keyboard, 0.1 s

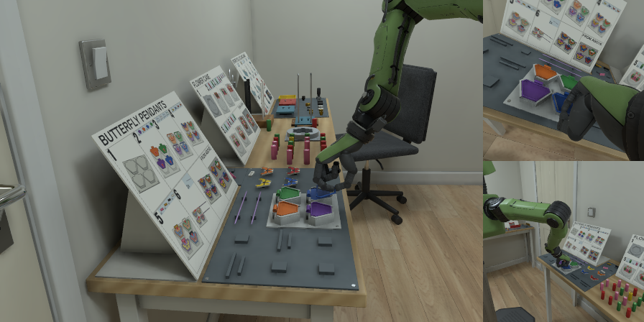R 193 390 876, 1 98 -17, -96 6 29, 0, tips 17 37 106, 19 52 108, 7 45 63, -10 42 56. Base. Camera 421, -2 32 95, 100 6 0

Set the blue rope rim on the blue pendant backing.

> a3 f2 w2 k1
